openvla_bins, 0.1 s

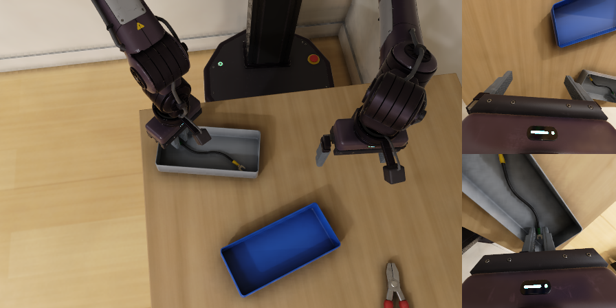R -114 -33 912, -1 39 92, -66 69 -30, 14. L 226 7 775, -1 39 92, -100 6 -3, 110. Camera 857, 1 -39 -92

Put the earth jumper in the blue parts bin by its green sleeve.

128 129 131 128 128 128 32 128 128 128 128 128 128 255
